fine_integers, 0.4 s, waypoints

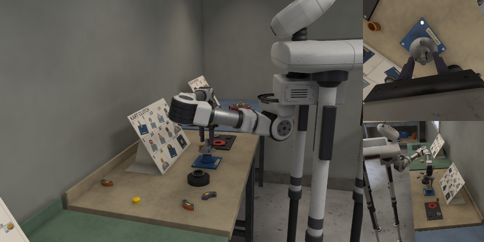R 513 -228 112, -1 -1 -100, -76 64 0, 48. Base. Camera 412 1125 584, 15 -95 -26, -99 -15 -4
51315,-22824,11228,13198,-28394,66,4838,0,0,0

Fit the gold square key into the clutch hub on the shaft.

50676,-24787,18037,12328,-28784,66,4838,1,0,0
